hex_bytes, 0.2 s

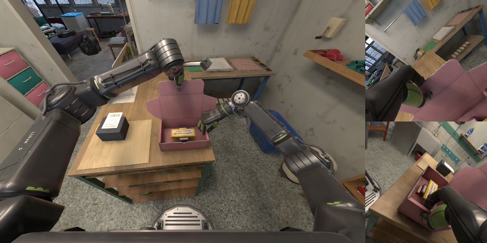R 115 492 372, -10 100 -1, -99 -10 -8, 3, tips 16 37 124, 25 56 126, 6 55 125, -10 43 56, -22 41 51. L -16 299 473, -1 99 17, -6 17 -98, 0, tips 16 -37 124, 22 -50 125, 4 -49 123, -12 -47 121, -28 -87 110. Base. Head 0 48. Camera 562, 0 75 67, 100 0 0

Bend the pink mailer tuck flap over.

800800800800800800FFF8008008007F97EA7F880480880D8008008008008008007FE8008128227F0801FFF8008008008008008008008008008008008007FE7F37FD800800800800800
